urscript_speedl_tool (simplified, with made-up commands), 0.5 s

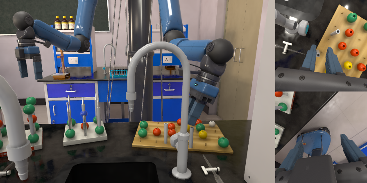R -463 133 846, 0 100 0, -86 0 50, 94. L 158 233 579, -37 93 -6, -16 0 99, 26. Base. Camera 1135, 0 24 97, 100 1 0

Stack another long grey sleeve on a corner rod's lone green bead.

right: speedl(in_tool([0.000, 0.000, 0.000, 0.00, 0.00, 0.00]), a=5)
right: rq_move(0)
left: speedl(in_tool([-0.013, -0.010, -0.001, 0.00, 0.00, 0.00]), a=5)
left: rq_move(185)
set_base([0.000, 0.000, 0.000])
